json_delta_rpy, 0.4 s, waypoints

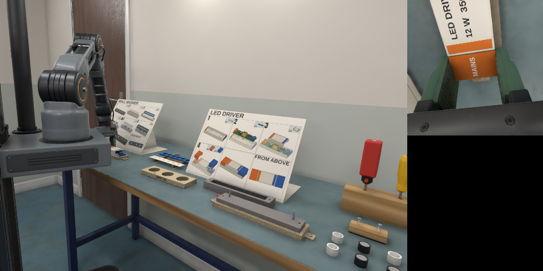R 256 373 40, 7 -19 -98, -94 -35 0, 43. Base. Camera 25 -920 351, 52 83 -19, 85 -52 5

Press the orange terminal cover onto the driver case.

{"arm": {"position": {"x": 0.4, "y": 0.4, "z": -0.8}, "rotation": {"roll": 0.0, "pitch": -0.1, "yaw": 0.0}, "grip": 0.61}, "base": {"forward": 0.0, "left": 0.0, "turn_left": 0.1}}
